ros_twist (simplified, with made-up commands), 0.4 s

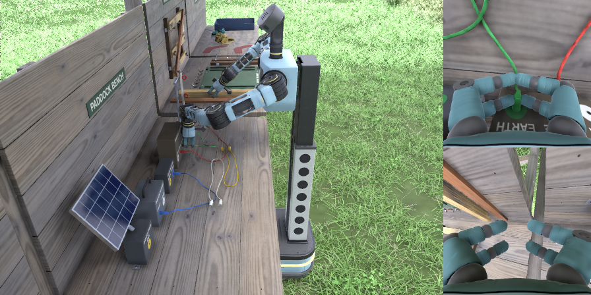R 422 -445 145, 61 -35 -71, 32 93 -18, 25, tips 19 -20 109, 19 21 109, -19 21 109, -19 -21 110. L 500 57 29, 2 0 -100, -8 100 0, 0, tips 19 3 107, 19 -7 108, -19 -11 107, -19 12 107. Base. Camera 210 1732 977, 6 -87 -49, -100 -5 -4

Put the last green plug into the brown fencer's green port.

right_twist: {linear: {x: 0.000, y: 0.000, z: 0.000}, angular: {x: 0.00, y: 0.00, z: 0.00}}
right_gripper: {position: 0.025}
right_thumb: {thumb_x: 0.000, thumb_y: 0.000, thumb_z: 0.000}
right_index: {index_x: 0.000, index_y: 0.000, index_z: 0.000}
right_middle: {middle_x: 0.000, middle_y: 0.000, middle_z: 0.000}
right_ring: {ring_x: 0.000, ring_y: 0.000, ring_z: 0.000}
left_twist: {linear: {x: 0.002, y: 0.000, z: 0.000}, angular: {x: 0.00, y: 0.00, z: 0.00}}
left_gripper: {position: 0.029}
left_thumb: {thumb_x: 0.000, thumb_y: 0.069, thumb_z: 0.025}
left_index: {index_x: 0.000, index_y: -0.081, index_z: 0.043}
left_middle: {middle_x: 0.000, middle_y: -0.070, middle_z: 0.042}
left_ring: {ring_x: 0.000, ring_y: 0.068, ring_z: 0.039}
cmd_vel: {linear: {x: 0.000, y: 0.000}, angular: {z: 0.000}}
